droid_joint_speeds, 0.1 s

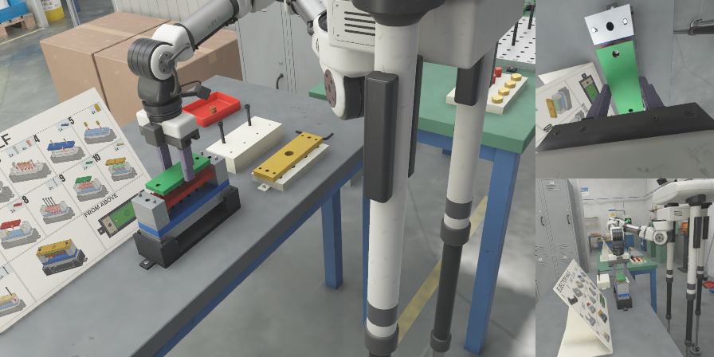R joints 41 106 -88 133 -78 81 1, 554 156 152, 0 0 -100, -100 0 0, 49. Torso joints 668. Base. Camera -157 702 698, 55 -62 -56, -79 -61 -10

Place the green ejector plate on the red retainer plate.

[0.00, -0.02, -0.05, 0.01, -0.05, -0.03, 0.01, 0.64, 0.000, 0.000, 0.000, 0.00]
